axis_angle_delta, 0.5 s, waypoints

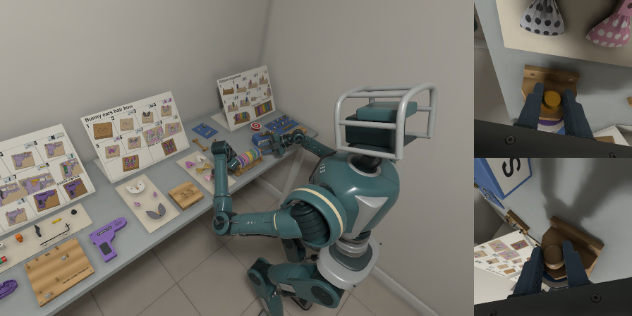R 512 -148 48, 60 60 -53, -66 -1 -75, 26. L 516 50 48, 7 -53 -85, 100 0 9, 26. Base. Camera -55 721 894, 47 -58 -67, -70 -70 11

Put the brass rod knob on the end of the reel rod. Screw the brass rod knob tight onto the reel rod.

right position: 0.1 0.0 -0.1; rotation: -0.01 1.00 -0.01 44.7; gripper: 1.7
left position: 0.0 0.0 0.0; rotation: 0.00 -1.00 0.01 34.0; gripper: 1.9
base: 0.0 0.0 0.0
